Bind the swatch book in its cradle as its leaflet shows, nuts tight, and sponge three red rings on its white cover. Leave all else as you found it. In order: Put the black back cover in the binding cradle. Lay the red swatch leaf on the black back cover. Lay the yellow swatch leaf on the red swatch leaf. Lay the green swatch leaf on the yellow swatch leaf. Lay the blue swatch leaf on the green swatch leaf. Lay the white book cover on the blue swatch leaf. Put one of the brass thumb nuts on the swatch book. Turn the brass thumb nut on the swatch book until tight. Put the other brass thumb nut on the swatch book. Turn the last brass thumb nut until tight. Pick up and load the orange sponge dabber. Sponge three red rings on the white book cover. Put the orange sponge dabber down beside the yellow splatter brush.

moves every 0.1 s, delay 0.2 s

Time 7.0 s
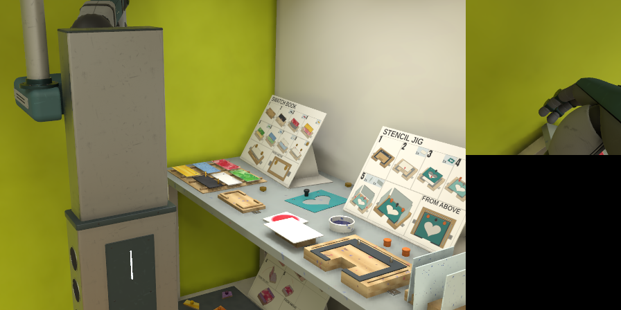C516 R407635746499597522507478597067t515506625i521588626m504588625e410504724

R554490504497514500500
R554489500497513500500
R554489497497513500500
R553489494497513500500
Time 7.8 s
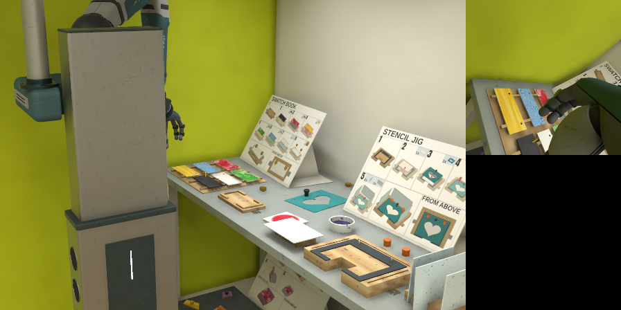C516 R452626744505599512545487588067t515506625i521588626m504588625e440489710

R550487479497513501500
R548487475497513501500
R547487473498512501500
R545487471498512501500
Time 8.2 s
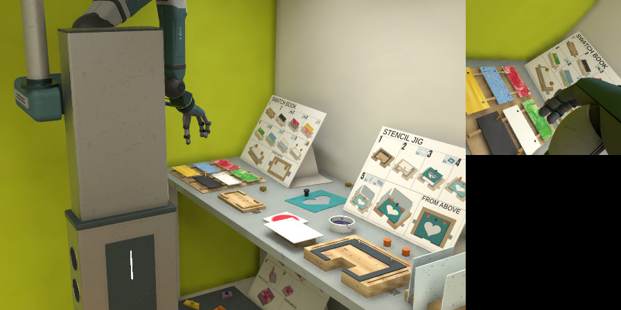C516 R473621735504600507562492578067t515506625i521588626m504588625e450483699

R544486468497512501500
R541486465497512501500
R540486463498512502500
R537486461498512502500
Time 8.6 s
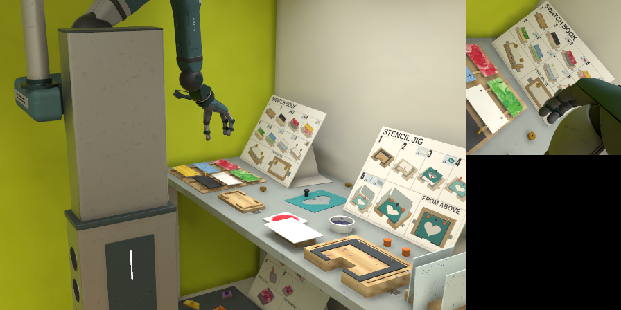C516 R492615722503600503576495565067t515506625i521588626m504588625e458477687

R534487461498512502500
R527489466498510501500
R519492475499507501500
R510496486
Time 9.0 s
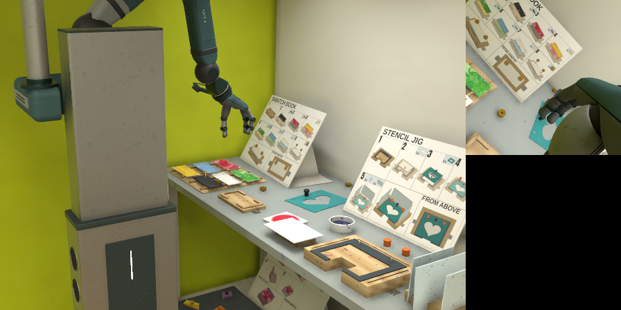C516 R505609706500600501586499551067t515506625i521588626m504588625e461472675

hold
R501499498
hold
hold
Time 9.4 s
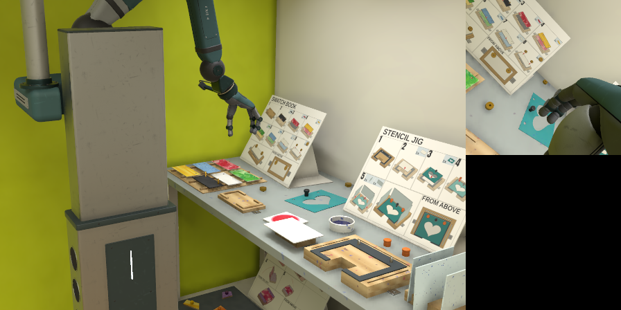C516 R508608703500600500587500548067t515506625i521588626m504588625e462471673

R500503500500500500500e500504500
R500509500e500509500
R500515500e500515500
R500519500e500519500
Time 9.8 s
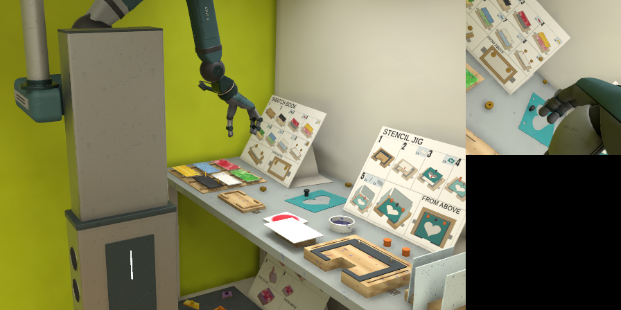C516 R508610702500600500587500548067t515506625i521588626m504588625e462473673

R500524500e502523501
R500525500e503525502
R500523500e502522501
R500520500e500520500
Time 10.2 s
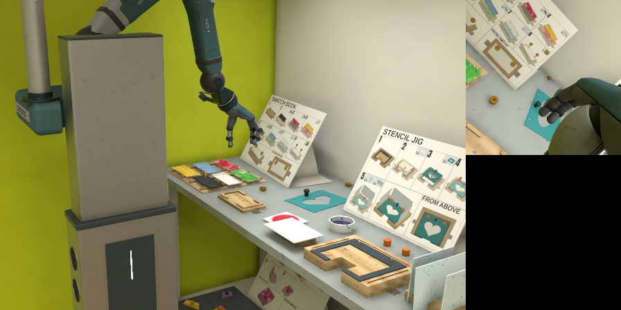C516 R508620702500600500587500548067t515506625i521588626m504588625e463483673

R500520500e500520500
R500520500e500520500
R500521500e500521500
R500520500e500521500
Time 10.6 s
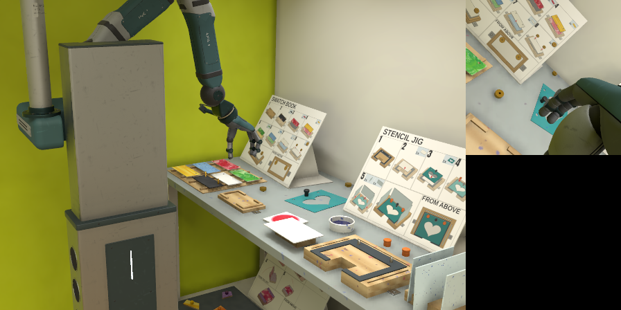C516 R508629702500600500587500548067t515506625i521588626m504588625e463492673

R500520500e500520500
R500519500e500520500
R500519500e499519500
R500519500e499519500
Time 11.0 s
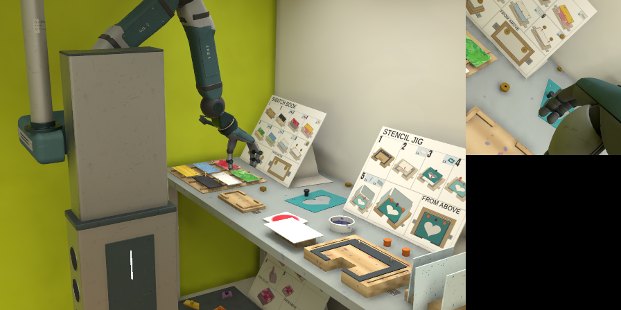C516 R508638702500600500587500548067t515506625i521588626m504588625e463501673

R500520500e500520500
R500520500e500520500
R500518500e499519499
R500514500e496515498
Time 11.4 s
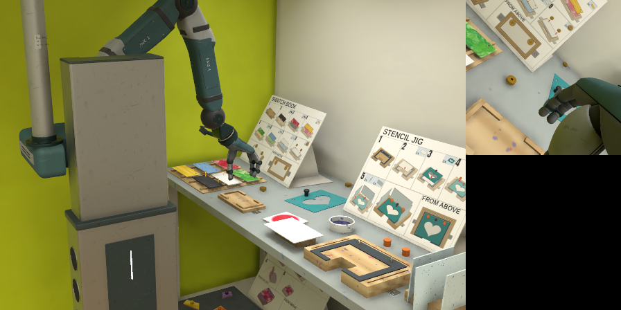C516 R508647702500600500587500548067t515506625i521588626m504588625e463510673

R499508500e496509498
hold
hold
hold
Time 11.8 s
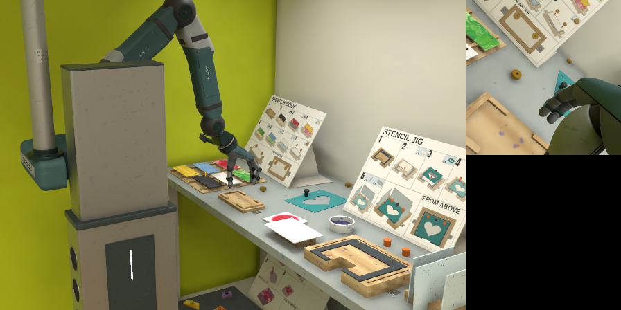C516 R508651702500600500587500548067t515506625i521588626m504588625e461514672

hold
hold
B502500500
B510500500
B523500500
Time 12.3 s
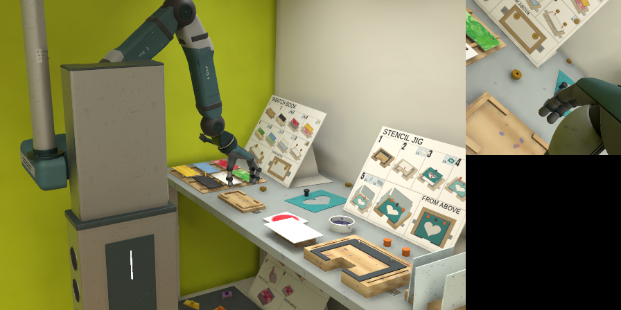C516 R508651702500600500587500548067t515506625i521588626m504588625e461514673

B536500499
B547500499
B554500499
B559500499
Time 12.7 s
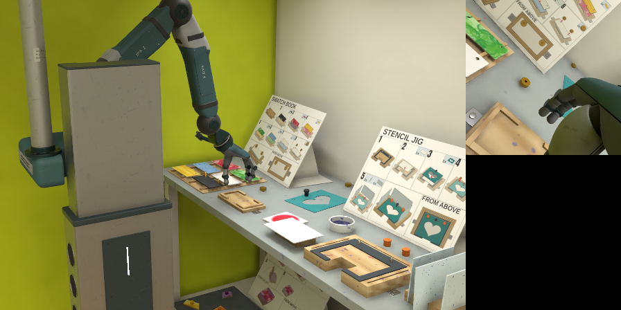C516 R502651713500600500587500549067t515506625i521588626m504588625e454514685

B562500499
B560500500
B556500500
R501500499 B549500500
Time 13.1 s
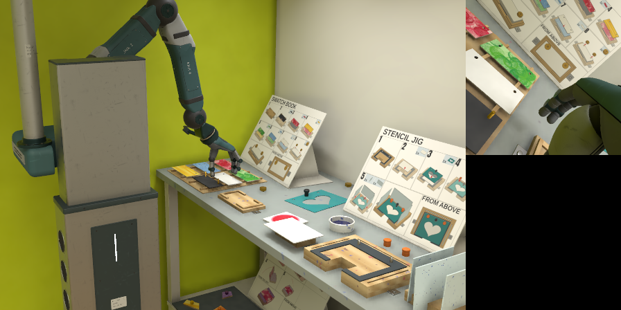C516 R489651735500600500588500548067t515506625i521588626m504588625e441514708

B538500500
B526500500
B513500500
hold
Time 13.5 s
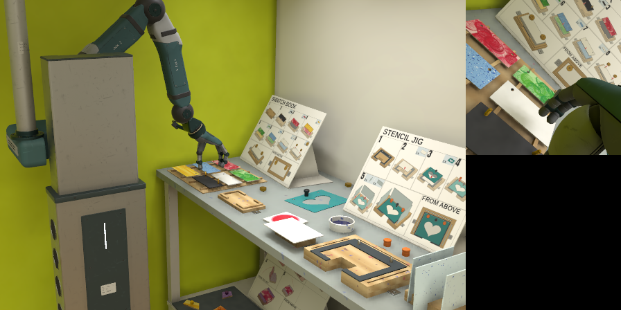C516 R479651753500600500587500548067t515506625i521588626m504588625e433514723

hold
hold
hold
R497512499
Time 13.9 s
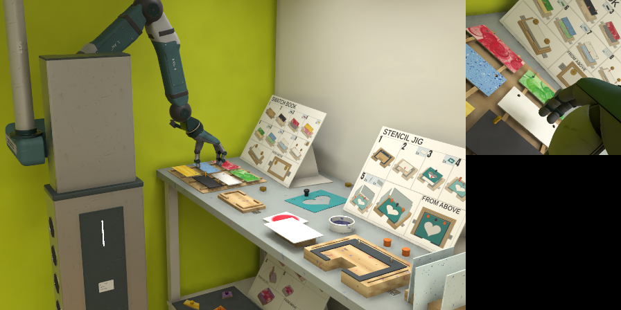C516 R479651754500600500588500548067t515506625i521588626m504588625e432514724

R495524497500500499500
R496526497
R497523498
R498520499
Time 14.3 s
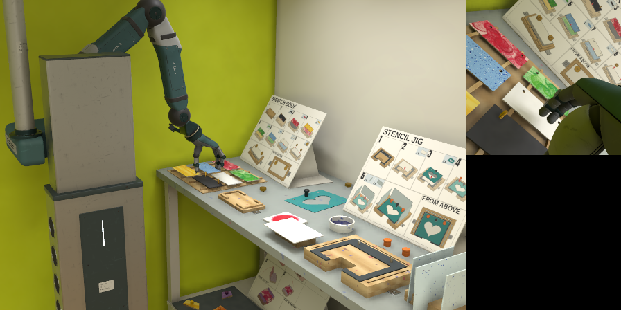C516 R477657753500600500587500549067t515506625i521588626m504588625e437520726

R499516499
R499510500
R500504500
hold
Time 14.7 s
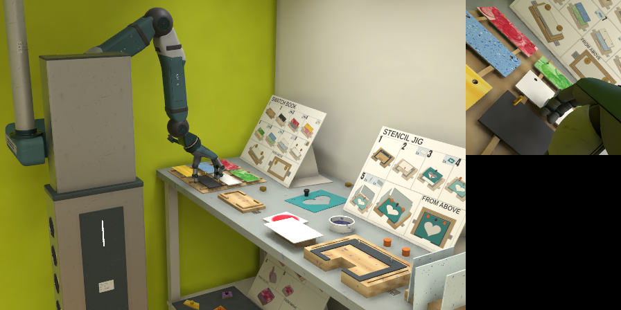C516 R476665753501600500587499549067t515506625i521588626m504588625e440526728

hold
Rt500505500i500497500m500495500
R500500500
Rt500505500i500497500m500495500
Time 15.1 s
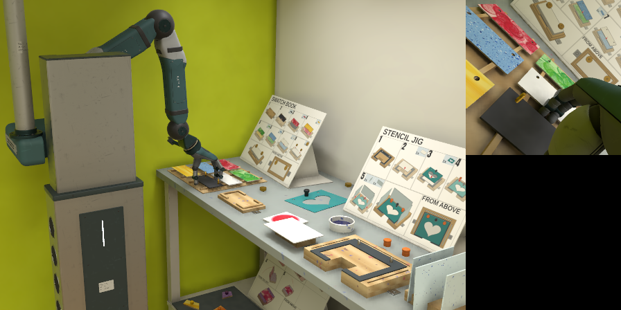C516 R476666753501600500587499549066t515506625i521587626m504587625e441526729

Rt500504500i500497500m500495500
Rt500504500i500497500m500495500
Rt500504500i500496500m500499500
Rt500499500i500496500m500501500
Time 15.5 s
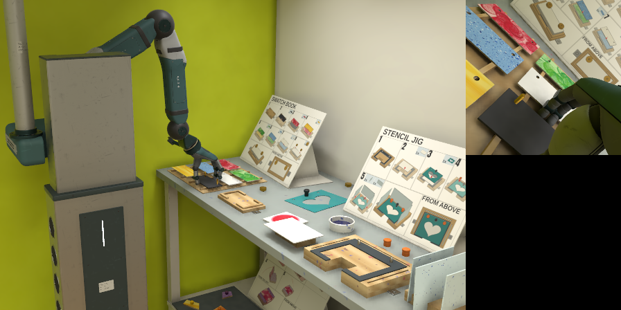C516 R477666753501600500587499549056t515511625i521583626m504581625e441526729

Ri500496500
Rt500503500i500499500m500498500
Rt500508499i500498499m500497499
R500499500
R500493500i500497500m500497500
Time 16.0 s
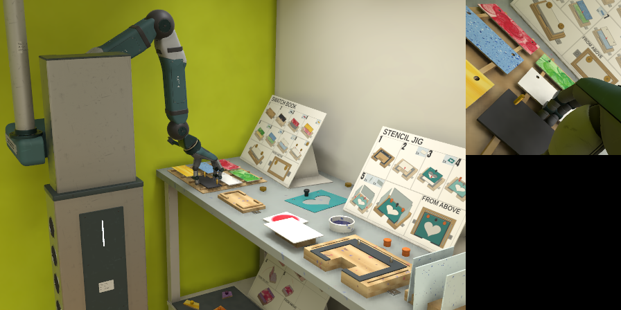C516 R477666753501600500587499549056t515510625i521581626m504582625e441526729

R500485500i500496500
R501480501m500496500
R503480502
R506482504500500500500
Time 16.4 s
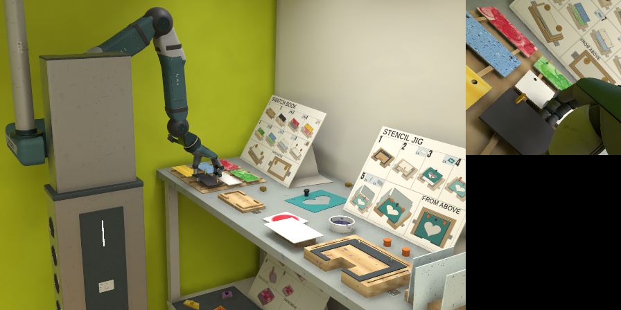C516 R477661753501600500587499549054t515512624i521582625m504581626e438521727

R508485504
R505492503
hold
R500500500
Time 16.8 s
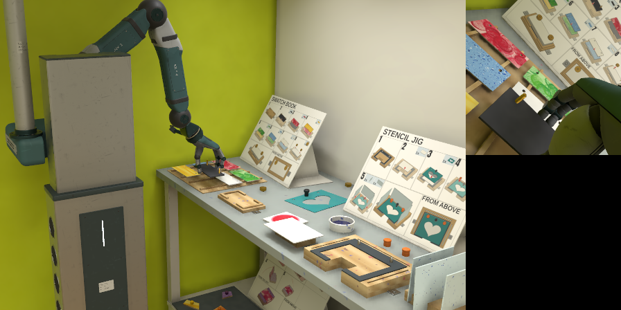C516 R479654754501600500587499549054t515512624i521581625m504581626e435517725

hold
hold
B493500499
B480500499
B465500500
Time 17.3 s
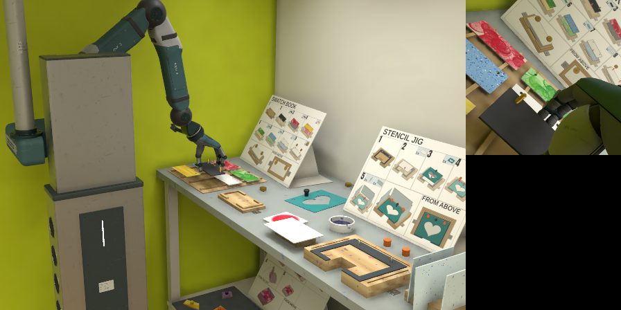C516 R479654754501600500587499548054t515512624i521581625m504581626e435517724

R501499498 B454500500
B446500500
B441500500
R500500500 B441500500
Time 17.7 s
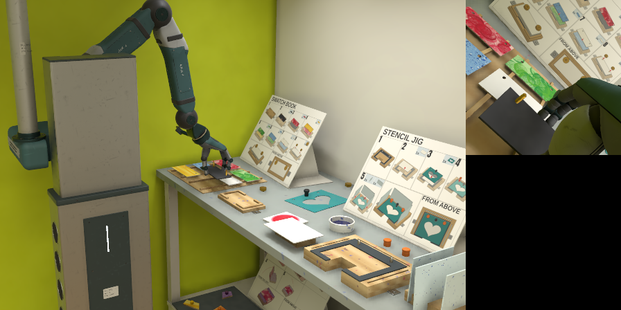C516 R488654739501600500588499548054t515512624i521581625m504581626e445517708

B444500500
B451500500
B461500500
B473500499
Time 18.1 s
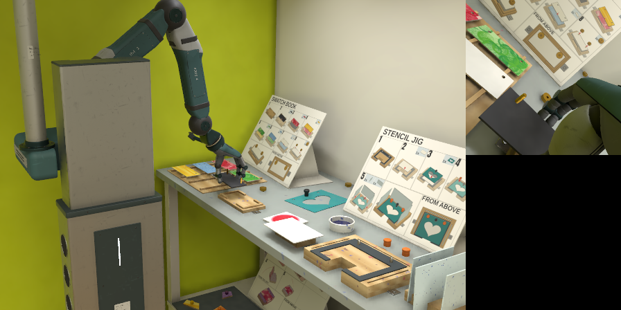C516 R500654717501600500588499548054t515512624i521581625m504581626e457517687

B487500500
hold
hold
hold
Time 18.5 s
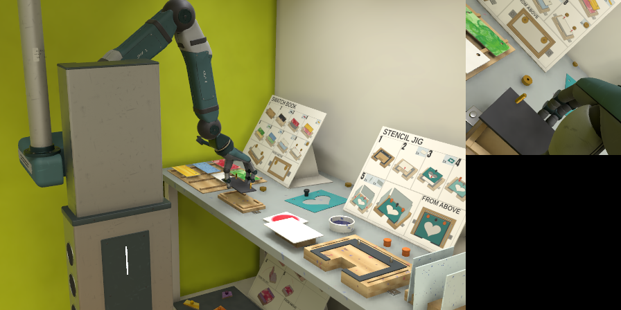C516 R505654709501600501588499548054t515512624i521581625m504581626e460517680

hold
hold
hold
R503511495499499499500
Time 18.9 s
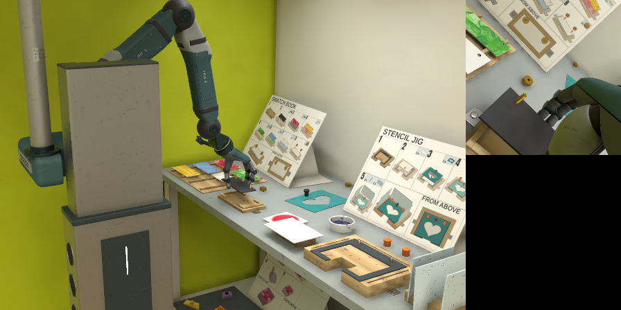C516 R505654709501600500588499548054t515512624i521581625m504581626e460517680

R505521491498498497500
R505521492498498497500
R504516494498499498500
R502510496
